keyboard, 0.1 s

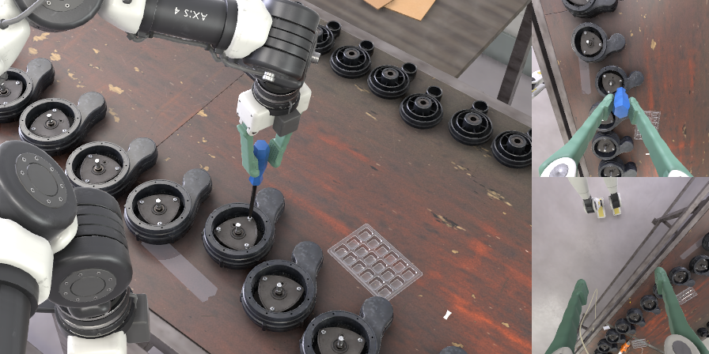R -129 835 416, 0 100 0, -12 0 99, 124. L 26 1037 905, -9 99 7, 83 4 56, 23. Camera 1241, 2 77 64, 100 -3 0

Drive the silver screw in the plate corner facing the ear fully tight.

L> a1 k1 e11 j1 x23
